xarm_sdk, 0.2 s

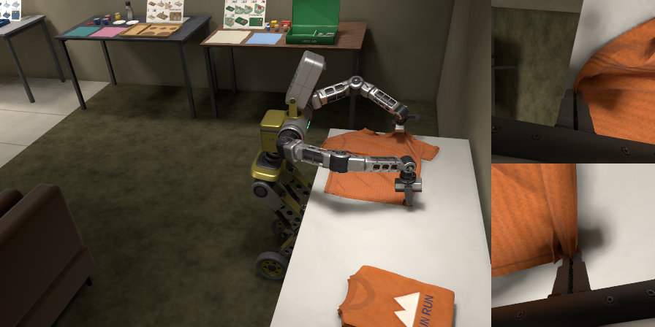R 624 -268 810, 16 0 -99, 99 0 16, 3. L 568 332 821, 5 51 -86, 0 -86 -51, 2. Base. Camera 478 -1894 2133, -29 77 -57, 95 30 -9
right.set_servo_cartesian([624.3, -268.3, 810.1, 171.1, -0.1, 89.9])
right.set_gripper_position(24)
left.set_servo_cartesian([567.8, 331.5, 821.4, -149.3, -2.4, -1.6])
left.set_gripper_position(19)
base.move(0.0, 0.0, 0.0)

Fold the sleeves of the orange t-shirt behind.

right.set_servo_cartesian([634.9, -268.5, 810.0, 168.8, 0.0, 90.0])
right.set_gripper_position(0)
left.set_servo_cartesian([567.6, 337.9, 818.0, -145.8, -2.2, -1.8])
left.set_gripper_position(0)
base.move(-0.1, 0.0, 0.0)
